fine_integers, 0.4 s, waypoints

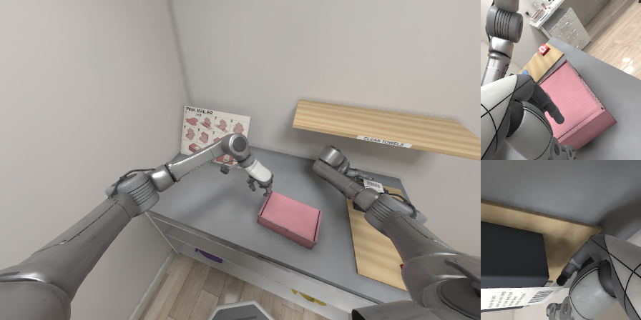R 568 -678 88, -56 -83 -5, 46 -26 -85, 17, tips 15 28 134, 17 73 135, 7 47 80, -11 44 71. L 524 -137 141, 8 -6 -99, 57 82 0, 21, tips 14 -25 135, 16 -77 136, 7 -47 81, -11 -44 71. Base. Head -7 42. Camera 140 -13 682, 73 -9 -68, -12 -99 0
56835,-67828,8785,-12252,-18899,21499,1661,1478,2760,13416,1669,7341,13550,668,4740,8038,-1083,4355,7088,52413,-13692,14108,9163,29019,-433,2105,1426,-2461,13456,1610,-7689,13569,664,-4683,8056,-1087,-4358,7106,0,0,0,-1200,7390

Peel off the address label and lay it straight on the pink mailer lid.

55595,-68081,8585,-12241,-18850,21510,1663,1526,2750,13417,1653,7367,13548,655,4747,7906,-1084,4355,7096,52411,-13618,14139,8966,29061,-393,2089,1468,-2465,13461,1615,-7641,13616,722,-4696,7997,-1085,-4397,7131,-2,-4,5,-1172,7402
